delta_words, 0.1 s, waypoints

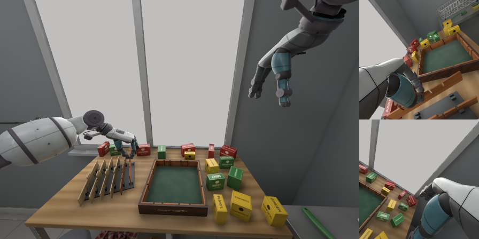R 270 57 374, 0 100 0, 4 0 100, 119, tips 21 -14 152, 30 130 154, 6 130 155. L -275 404 547, 6 100 3, -94 7 -33, 0, tips 22 -49 153, 30 -69 155, 5 -69 154. Base. Head 2 20. Camera 1444, 0 34 94, 100 0 0

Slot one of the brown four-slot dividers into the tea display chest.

R right 0 tipaway 0t500500500 L right 50 up 10 near 30 ccw 14 open 1t501486495i499509497m500505498 B499500500
